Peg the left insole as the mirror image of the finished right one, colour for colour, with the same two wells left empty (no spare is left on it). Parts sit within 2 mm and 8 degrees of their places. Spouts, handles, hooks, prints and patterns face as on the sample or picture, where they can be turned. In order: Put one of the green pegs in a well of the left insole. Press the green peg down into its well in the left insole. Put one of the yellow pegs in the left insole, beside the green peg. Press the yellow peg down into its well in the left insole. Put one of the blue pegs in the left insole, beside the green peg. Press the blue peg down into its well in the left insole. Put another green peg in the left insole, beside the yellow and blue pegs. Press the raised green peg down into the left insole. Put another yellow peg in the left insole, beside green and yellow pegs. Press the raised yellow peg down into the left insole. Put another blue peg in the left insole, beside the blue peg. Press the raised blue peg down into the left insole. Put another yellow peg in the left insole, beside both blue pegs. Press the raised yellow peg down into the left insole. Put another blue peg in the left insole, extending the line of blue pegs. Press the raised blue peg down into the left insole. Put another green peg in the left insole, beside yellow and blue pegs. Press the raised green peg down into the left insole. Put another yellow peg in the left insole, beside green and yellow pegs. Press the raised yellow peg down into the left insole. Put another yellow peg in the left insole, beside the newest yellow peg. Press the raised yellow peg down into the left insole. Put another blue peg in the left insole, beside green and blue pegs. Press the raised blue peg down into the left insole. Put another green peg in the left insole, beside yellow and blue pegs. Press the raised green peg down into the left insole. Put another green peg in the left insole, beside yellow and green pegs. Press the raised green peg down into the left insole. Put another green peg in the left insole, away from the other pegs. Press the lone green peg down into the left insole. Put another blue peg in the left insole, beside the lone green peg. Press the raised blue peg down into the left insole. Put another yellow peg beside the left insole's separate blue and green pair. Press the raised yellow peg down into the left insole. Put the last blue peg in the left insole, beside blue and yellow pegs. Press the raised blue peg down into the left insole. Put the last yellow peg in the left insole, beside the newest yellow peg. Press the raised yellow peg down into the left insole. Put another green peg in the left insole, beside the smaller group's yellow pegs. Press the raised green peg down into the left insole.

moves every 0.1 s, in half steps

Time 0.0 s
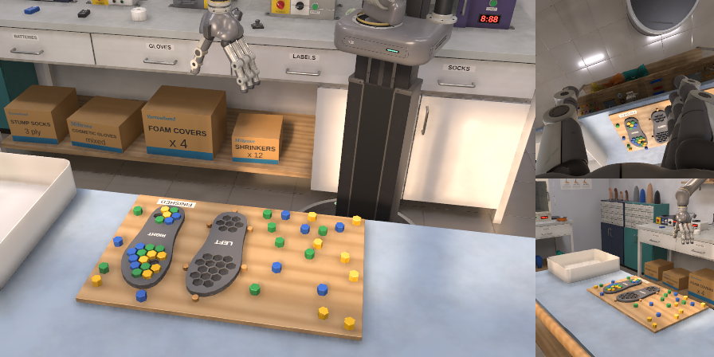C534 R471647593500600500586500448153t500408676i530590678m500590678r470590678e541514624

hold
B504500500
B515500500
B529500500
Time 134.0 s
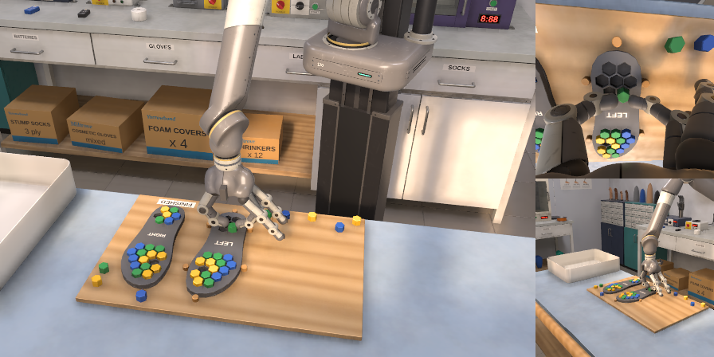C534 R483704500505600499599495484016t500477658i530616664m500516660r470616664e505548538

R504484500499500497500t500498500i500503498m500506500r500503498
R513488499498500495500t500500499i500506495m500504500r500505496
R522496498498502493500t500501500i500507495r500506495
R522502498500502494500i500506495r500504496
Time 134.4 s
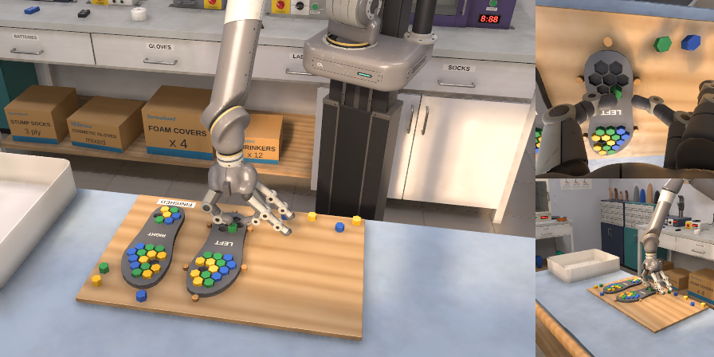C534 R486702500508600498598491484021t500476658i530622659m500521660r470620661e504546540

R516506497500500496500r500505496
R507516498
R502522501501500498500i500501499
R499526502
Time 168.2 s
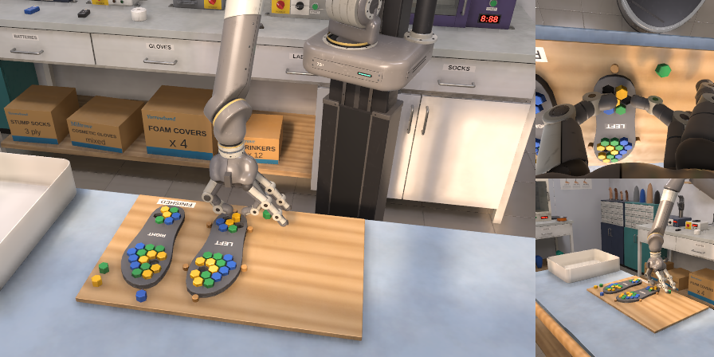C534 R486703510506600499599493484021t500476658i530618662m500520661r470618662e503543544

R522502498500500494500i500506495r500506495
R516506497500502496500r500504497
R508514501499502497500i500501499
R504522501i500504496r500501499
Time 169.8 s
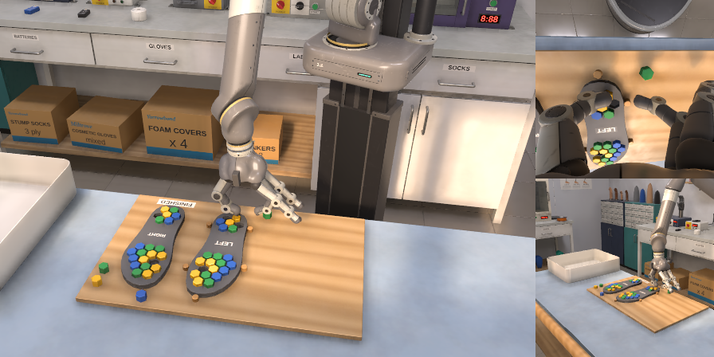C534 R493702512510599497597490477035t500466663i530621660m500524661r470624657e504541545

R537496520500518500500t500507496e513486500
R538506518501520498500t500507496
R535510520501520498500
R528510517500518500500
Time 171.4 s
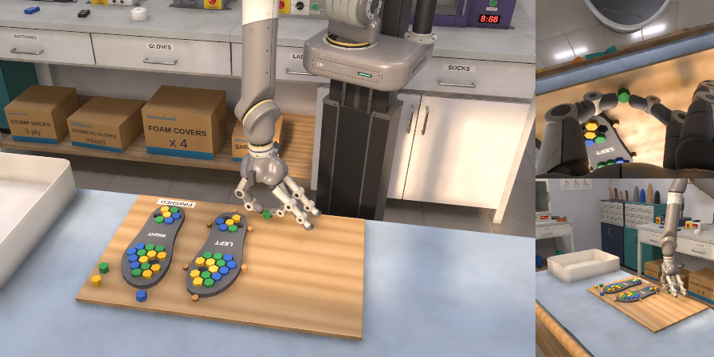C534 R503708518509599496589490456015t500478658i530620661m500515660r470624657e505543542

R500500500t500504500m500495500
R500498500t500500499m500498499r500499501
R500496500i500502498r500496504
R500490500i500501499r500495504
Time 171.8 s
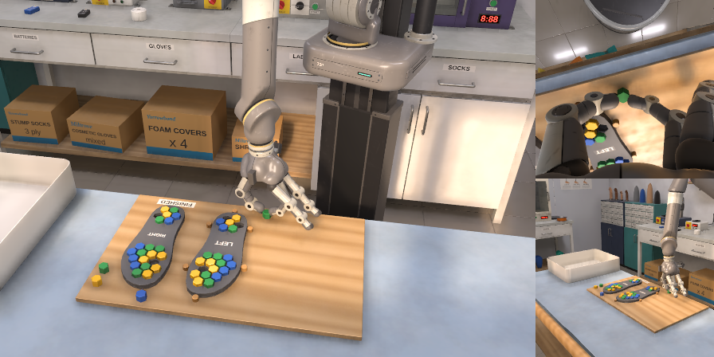C534 R503707518509599495589490456013t500478658i530620661m500514660r470624658e506542543

R498482499t500502499m500497499r500494505
R494474498500496500500i500501499r500495504
R486470497500492500500r500497503
R465476491501488503500r500497502
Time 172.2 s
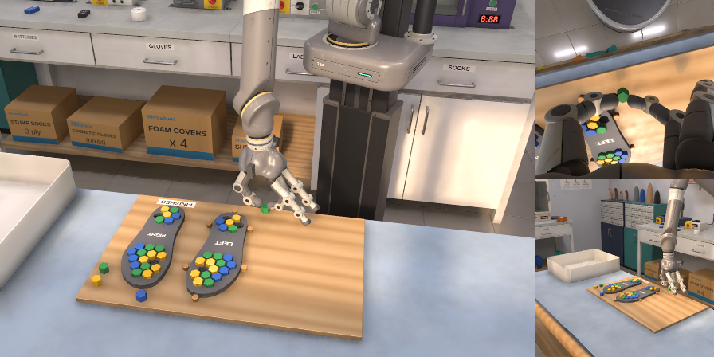C534 R502702517509599495591490459013t500478658i530617663m500514660r470618663e507538545

R443484487501484503500i500502498
R428492482501480503500r500499500
R423498482503480503500
R435502485502482505500
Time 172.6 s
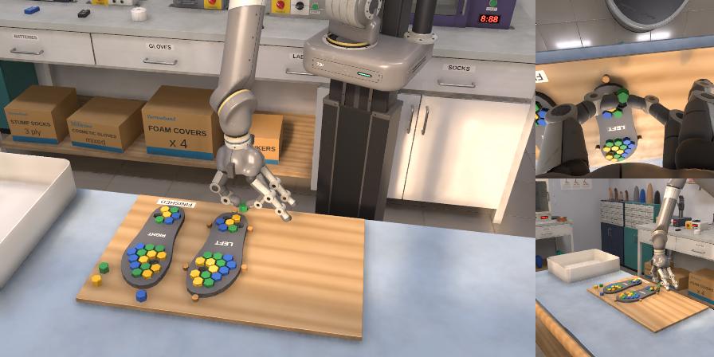C534 R487700514507600498596492472013t500478658i530615665m500514661r470616664e504540546

R450502486500482504500
R465502491500486504500
R478504496501490503500
R491508497499494502500
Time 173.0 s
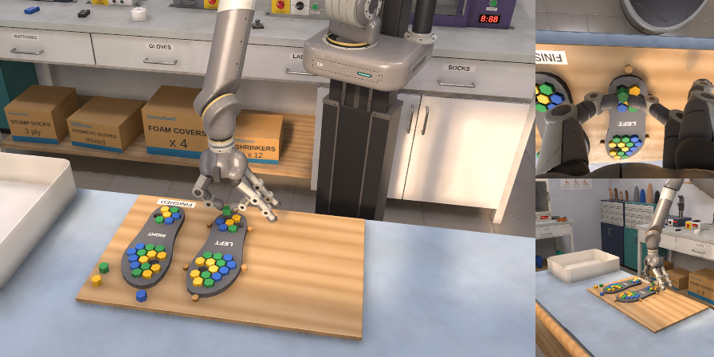C534 R479700512505600500598495483013t500478658i530615666m500514661r470616664e502542546

R497508497
R500506500
hold
hold
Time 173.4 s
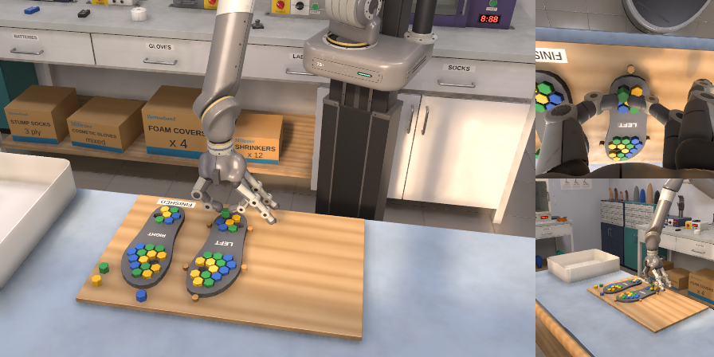C534 R478702512505600499599495484013t500478658i530614666m500514661r470616664e501543546

hold
R503504499500498500500
R503508499
R503510499500498500500
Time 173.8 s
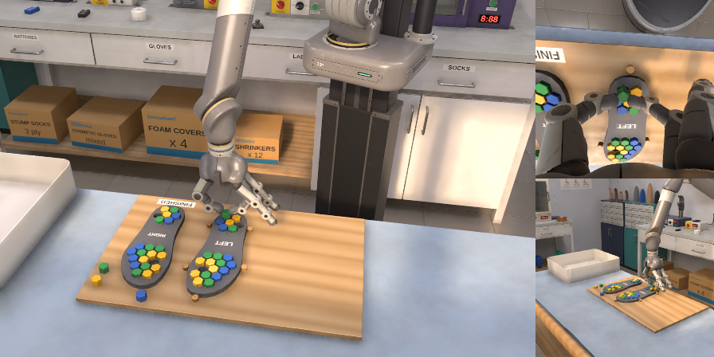C534 R479703511505600499599495485013t500478658i530614666m500514661r470616664e501544545

R503512499
R500512500
R500510500
R500506500
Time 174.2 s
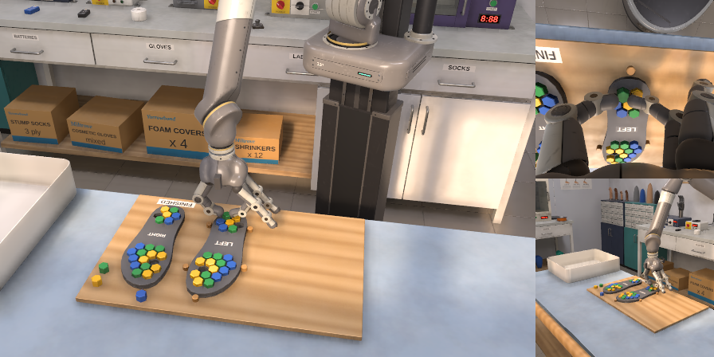C534 R479705511504600499599495485013t500478658i530614666m500514660r470616664e500546544

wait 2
Rt500501500i500503498m500498499
R500502500t500500501i500501500m500499500
R500500500t500498500m500502500
R500498500t500497500m500503500
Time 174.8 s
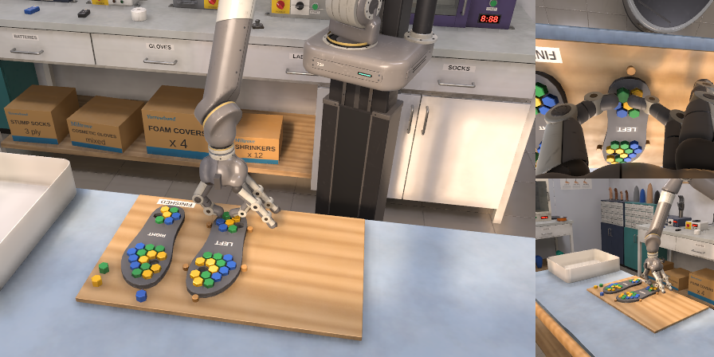C534 R479705511504600499599495485013t500478658i530615665m500514660r470616664e500546544

R502490501501500498500t500495500m500505500
R506484500t500498500i500504497m500506500r500504497e507488505
R513488499500500496500t500501500i500507494r500506496e505492504
R522496498498502493500t500502500i500506495r500507495
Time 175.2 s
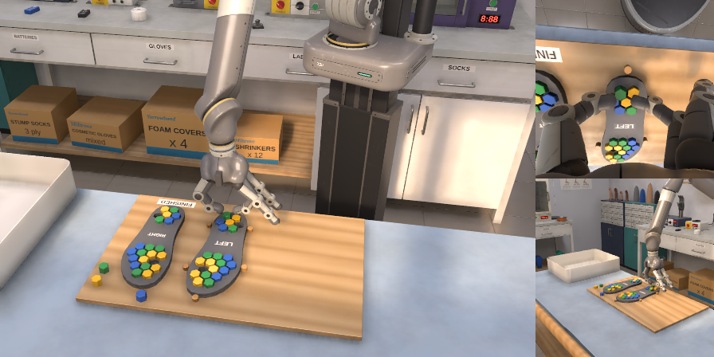C534 R480703511506600499599494485022t500475658i530617664m500520660r470619661e501544545

R520502497498502493500i500505495m500501500r500505496
R516506497i500505496
R508514501501500496500i500508493
R502522501501500498500r500502498
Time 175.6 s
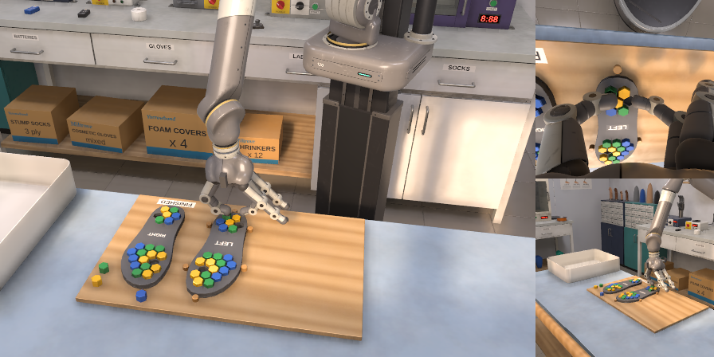C534 R484704511510599499598490484021t500477658i530620661m500521660r470622659e500545546

R497526501i500505496r500503497
R497528503
R499522502t500497503
Rt500495505
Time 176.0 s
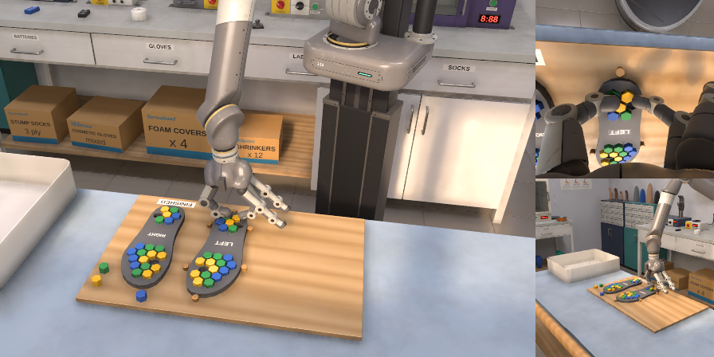C534 R483707511509600498598491484017t500481653i530624657m500521660r470622659e499547545

Rr500504496
Rt500493508
R504514501t500486509m500504500
R504498501t500476509m500513500
R502478501t500467515m500521512
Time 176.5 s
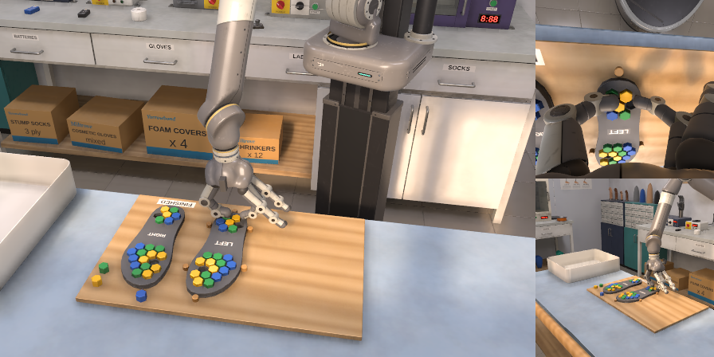C534 R484706511509600499598491484026t500476656i530625657m500525660r470622659e499546545

R496462499t500459516m500515511
R496450492t500468511m500509509
R489440466500500500500t500490505m500504504
R482436440501500503500t500508501
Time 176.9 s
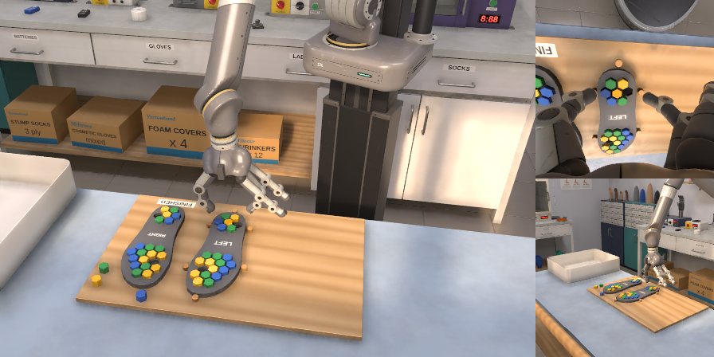C534 R482695508509600498598490484080t500438672i530625657m500541672r470622659e503540548

R478436428500500504500t500515500e538482484
R478438432500500504500t500513498
R485446449
R490458469501500503500t500504499
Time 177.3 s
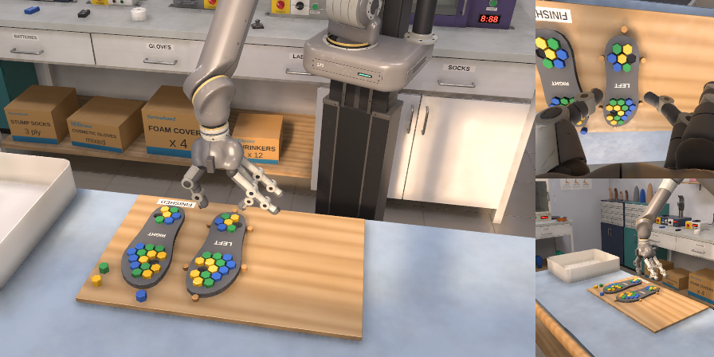C534 R478682494507600499599493484069t500452672i530625657m500543673r470622659e510536546

R494472483501500503500
R496482488
R498492495t500501500
hold
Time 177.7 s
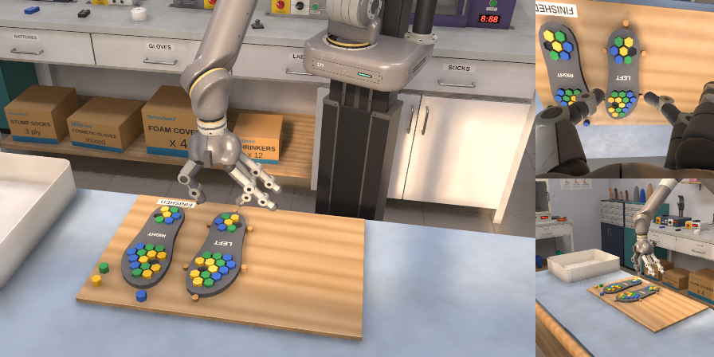C534 R477677491506600499599494484067t500454671i530625657m500544673r470622659e511535546

hold
hold
hold
hold
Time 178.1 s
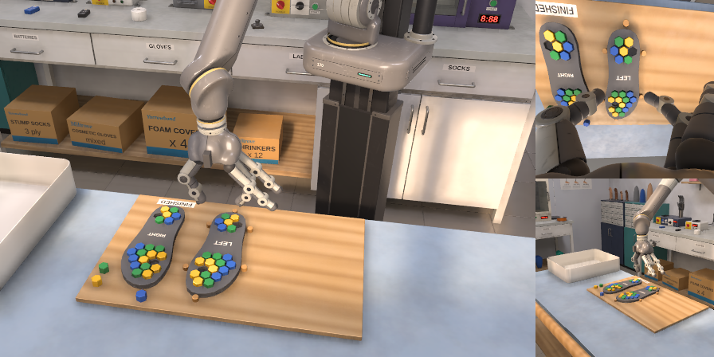C534 R477677491506600499599494484067t500454671i530625657m500544673r470622659e511535546

hold
hold
hold
hold
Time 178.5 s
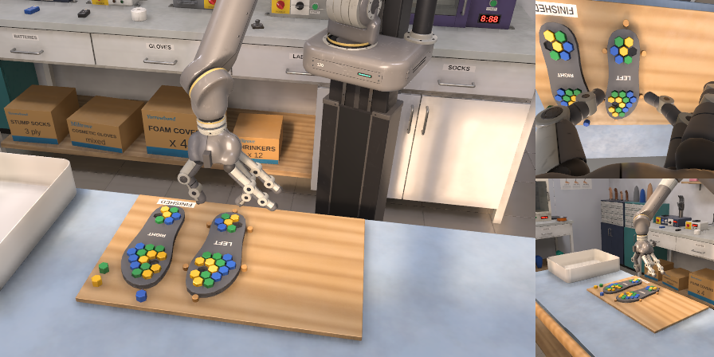C534 R477677491506600499599494484067t500454671i530625657m500544673r470622659e511535546

done
